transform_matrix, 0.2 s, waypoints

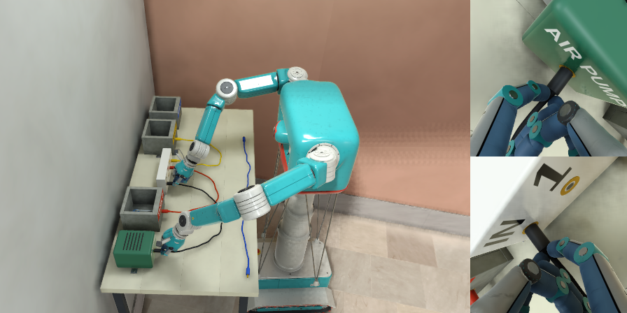R 589 3 52, 53 7 -84, -84 12 -53, 0, tips 0 24 80, 8 0 122, 0 -6 96, -8 0 123. L 613 359 52, 53 -3 -85, 85 -5 53, 0, tips 0 -23 79, 8 0 122, 0 6 96, -8 0 122. Base. Camera 427 1278 1373, -6 -74 -67, -100 5 3
right matrix: -0.065 -0.842 0.535 0.589 -0.990 0.120 0.068 0.003 -0.122 -0.525 -0.842 0.052; gripper: 0.000; thumb: 0.000 0.024 0.080; index: 0.008 0.000 0.122; middle: 0.000 -0.006 0.096; ring: -0.008 0.000 0.123
left matrix: 0.062 0.846 0.529 0.613 0.998 -0.053 -0.032 0.359 0.001 0.530 -0.848 0.052; gripper: 0.000; thumb: 0.000 -0.023 0.079; index: 0.008 0.000 0.122; middle: 0.000 0.006 0.096; ring: -0.008 0.000 0.122
base: 0.000 0.000 0.000

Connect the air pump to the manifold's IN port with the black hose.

right matrix: -0.066 -0.843 0.534 0.588 -0.990 0.121 0.069 0.003 -0.122 -0.524 -0.843 0.052; thumb: 0.000 0.024 0.085; index: -0.005 0.000 0.115; middle: 0.000 -0.014 0.084; ring: 0.006 0.000 0.114
left matrix: 0.061 0.848 0.526 0.610 0.998 -0.052 -0.031 0.359 0.001 0.527 -0.850 0.051; thumb: 0.000 -0.023 0.085; index: 0.019 0.000 0.122; middle: 0.000 0.014 0.083; ring: -0.018 0.000 0.123
base: -0.001 0.000 0.000
